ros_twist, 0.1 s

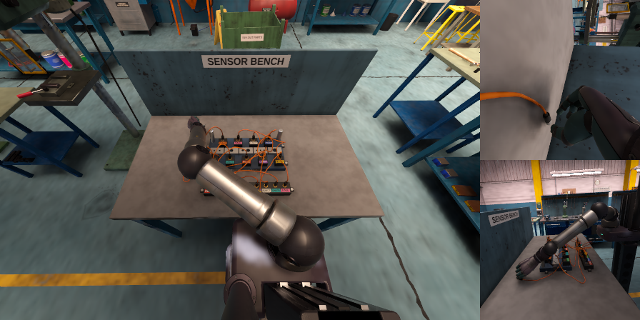R 731 401 36, 70 -32 -64, 41 91 0, 11, tips 15 28 124, 15 65 125, 6 43 74, -10 41 66, -22 39 60. Base. Head 0 57. Camera 12 157 763, 54 0 -84, 0 -100 0

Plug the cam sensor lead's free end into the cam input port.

twist: {linear: {x: 0.014, y: -0.004, z: -0.053}, angular: {x: 0.00, y: 0.00, z: 0.00}}
gripper: {position: 0.011}
thumb: {thumb_x: 0.000, thumb_y: 0.000, thumb_z: 0.000}
index: {index_x: 0.000, index_y: 0.000, index_z: 0.000}
middle: {middle_x: 0.000, middle_y: 0.000, middle_z: 0.000}
ring: {ring_x: 0.000, ring_y: 0.000, ring_z: 0.000}
little: {little_x: 0.000, little_y: 0.000, little_z: 0.000}
cmd_vel: {linear: {x: 0.000, y: 0.000}, angular: {z: 0.00}}
head: {pan: 0.00, tilt: 0.00}
